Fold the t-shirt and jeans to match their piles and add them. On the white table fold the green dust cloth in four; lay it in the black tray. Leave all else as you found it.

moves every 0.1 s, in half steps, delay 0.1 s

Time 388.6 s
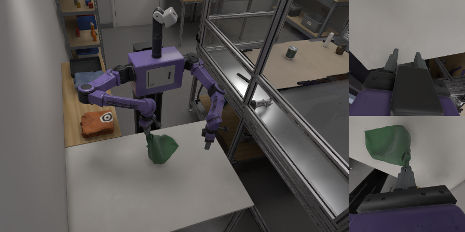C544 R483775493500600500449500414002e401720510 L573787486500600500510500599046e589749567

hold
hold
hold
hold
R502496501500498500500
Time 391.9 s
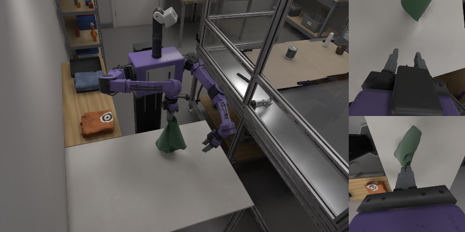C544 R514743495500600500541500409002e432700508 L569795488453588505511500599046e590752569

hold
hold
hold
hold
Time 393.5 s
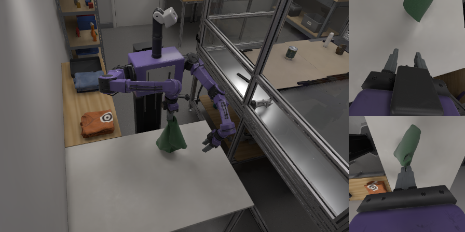C544 R514743495500600500541500409002e432700508 L570795488453588505510500599046e590752569

hold
hold
hold
hold
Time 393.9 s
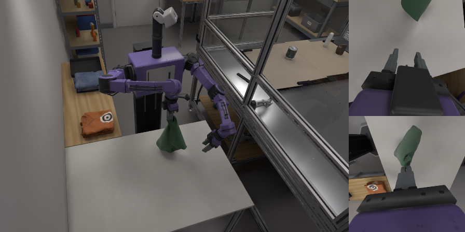C544 R514743495500600500541500409002e432700508 L570795488453588505510500599046e590752569

hold
hold
hold
hold
hold
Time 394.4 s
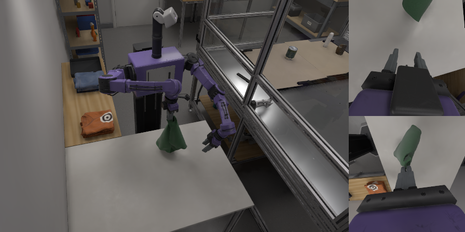C544 R514743495500600500541500409002e432700508 L570795488453588505510500599046e590752569

hold
hold
hold
R499488502500488500500 L497496508499496504500
R496478502500476500500 L492494514499494509500
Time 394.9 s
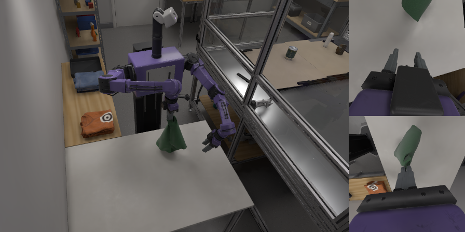C544 R514743495500600500541500409002e432700508 L570795488453588505510500599046e590752569

R495468504500468500500 L492490521498490513500
R494466505500466500500 L491490523498490513503e534510535
R494468505500466500500e498490506 L491488523499490514500
R493470503500466500500 L489490522499490514500
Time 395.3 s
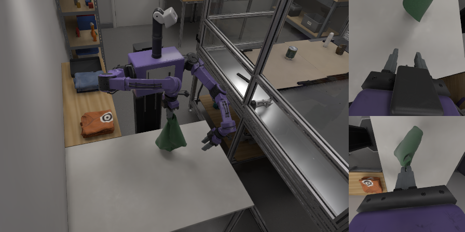C544 R513739496500600500554500416002e431698509 L568793491448586502506501600049e594754573

R493472503500466500500 L489490522499490514500
R493472503500468500500 L490490520499490514500e527506534
R494474505500466500500 L491488523498490513500
R495476504500466500500 L491488523499490514503
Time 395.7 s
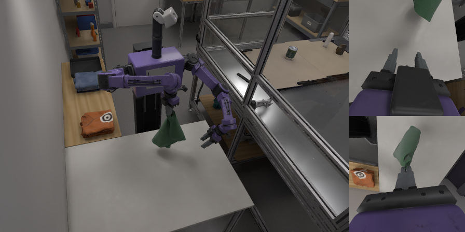C544 R512734496500600500570500428002e431696510 L567792494442581498500502600049e599756579

R493478503500466500500 L491488523499490514500
R493482503500466500500 L490488520499490514500
R493482503500466500500 L490490520498490513500
R495484504500466500500 L489490522498490513500
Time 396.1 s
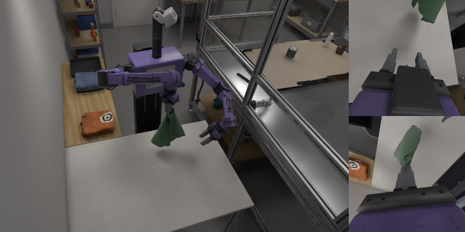C544 R511730497500600500584500446002e430693512 L565790498435576493492503600052e604758586

R495486504500468500500 L491490523498490513500e522504538
R495486504500468500500 L491488523499490514503e523498536
R494486501500466500500 L492488521498490516500e523496536
R494486501500466500500 L492490521499490514500e520498537
